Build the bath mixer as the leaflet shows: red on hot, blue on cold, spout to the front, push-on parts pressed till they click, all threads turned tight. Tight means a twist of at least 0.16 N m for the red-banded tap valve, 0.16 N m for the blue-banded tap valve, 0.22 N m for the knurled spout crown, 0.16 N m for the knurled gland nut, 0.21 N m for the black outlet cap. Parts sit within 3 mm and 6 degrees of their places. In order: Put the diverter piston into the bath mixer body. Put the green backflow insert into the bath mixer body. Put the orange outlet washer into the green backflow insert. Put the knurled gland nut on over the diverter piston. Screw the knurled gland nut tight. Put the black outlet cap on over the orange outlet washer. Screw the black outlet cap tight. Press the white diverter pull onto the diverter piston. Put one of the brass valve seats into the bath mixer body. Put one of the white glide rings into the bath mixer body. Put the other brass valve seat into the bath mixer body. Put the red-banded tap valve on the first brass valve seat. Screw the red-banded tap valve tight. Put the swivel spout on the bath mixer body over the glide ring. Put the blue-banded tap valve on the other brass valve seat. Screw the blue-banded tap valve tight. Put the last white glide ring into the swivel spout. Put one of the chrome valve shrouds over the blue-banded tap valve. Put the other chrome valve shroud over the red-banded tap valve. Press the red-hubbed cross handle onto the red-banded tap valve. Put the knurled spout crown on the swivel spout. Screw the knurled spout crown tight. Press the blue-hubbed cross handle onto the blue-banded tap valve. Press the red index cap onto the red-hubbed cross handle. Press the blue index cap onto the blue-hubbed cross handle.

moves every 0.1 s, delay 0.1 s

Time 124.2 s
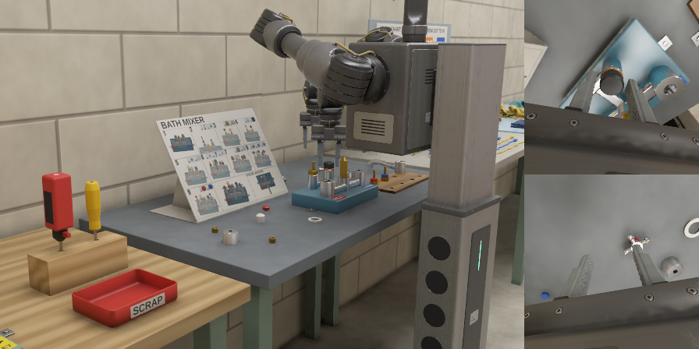C512 R552589798500600500599500490056e608494788 L555588712500600499600500493042e509485690

L500499500500448501500
L501499500500448501500
L500499500500447500500
L500499500500451500500e496504499
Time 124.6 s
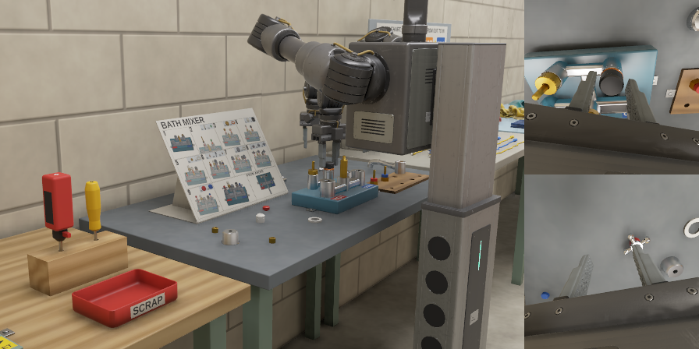C512 R552589798500600500599500490056e608494788 L556588712500600499576501565042e507488690

L500499500500470500500
hold
hold
L500499499500500500482
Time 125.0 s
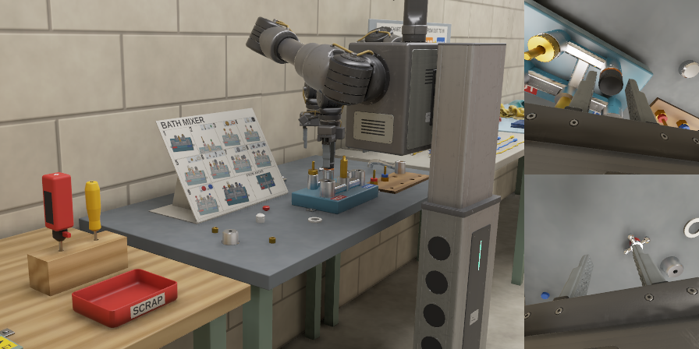C512 R552589798500600500599500490056e608494788 L556588712500600499538500592042e506489690

hold
L500499500
hold
hold
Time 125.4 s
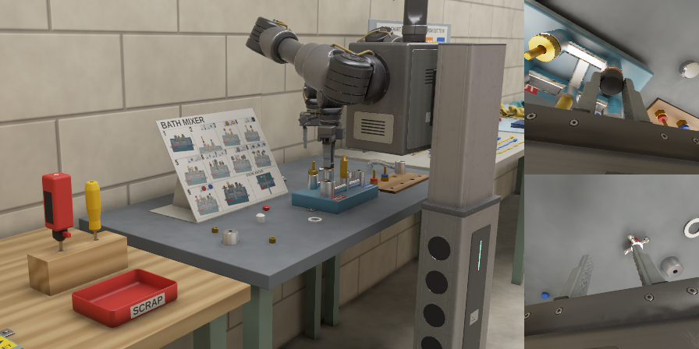C512 R552589798500600500599500490056e608494788 L555588712500600499538501592030e506490690

hold
L500499500500504500492
L500499500500522500500
L500499500500541500500
